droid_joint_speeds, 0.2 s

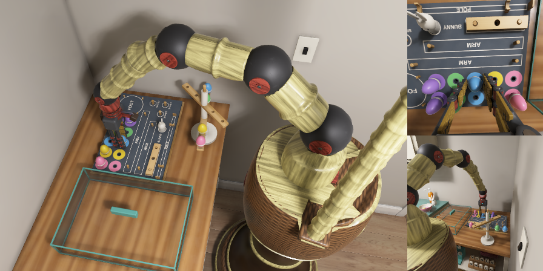R joints 3 52 30 60 1 38 -14, 723 -28 52, -1 1 -100, -20 98 1, 41. Torso joints 416. Base. Camera 147 593 1236, 19 -53 -83, -93 -35 1

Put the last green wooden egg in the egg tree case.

[0.00, -0.20, -0.01, 0.12, 0.00, 0.09, 0.00, 0.69, 0.000, 0.000, 0.000, 0.00]
